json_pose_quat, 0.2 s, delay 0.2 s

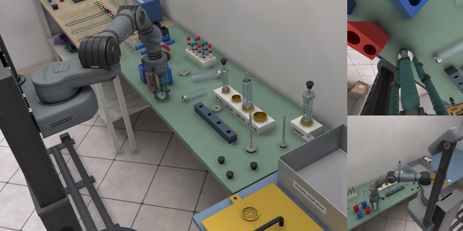R 519 287 26, 0 0 -100, 100 -1 0, 45. Base. Camera -49 -1159 1069, 31 73 -60, 87 -47 -13
{"arm": {"position": [0.519, 0.287, 0.026], "rotation": [0.002, 0.711, 0.703, -0.001], "gripper": 0.045}, "base": [0.000, 0.000, 0.000]}

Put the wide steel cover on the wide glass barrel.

{"arm": {"position": [0.552, 0.231, 0.081], "rotation": [0.003, 0.741, 0.672, 0.001], "gripper": 0.035}}
